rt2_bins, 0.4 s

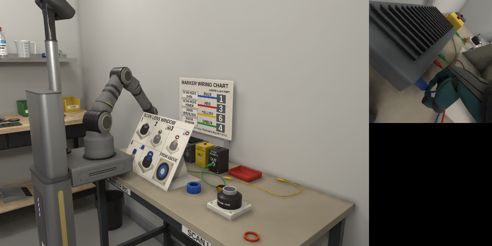R 465 82 37, 7 25 -97, -2 -97 -25, 0, tips 14 29 91, 16 41 92, 6 36 54. Base. Camera -484 -1226 531, 64 74 -21, 76 -65 0

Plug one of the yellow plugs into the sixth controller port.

0 134 129 128 128 128 128 255 128 129 127 128 128 128 128 129 127 128 128 128
